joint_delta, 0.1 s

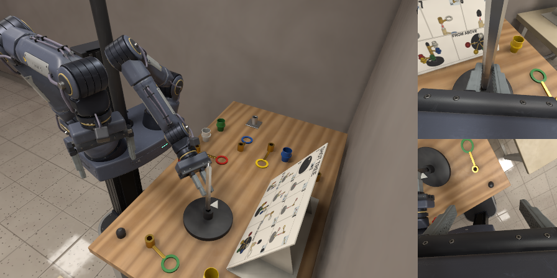R joints 1 8 3 83 -20 90 18, 420 -303 360, 0 0 -100, -26 -97 0, 110. L joints -74 69 -50 115 7 -30 33, 530 -61 143, 85 -23 -47, -27 -96 0, 17. Torso joints 580. Base. Camera 919 -512 816, -51 60 -61, 75 66 2

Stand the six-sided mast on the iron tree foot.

L511518510499508479504492 B500500500
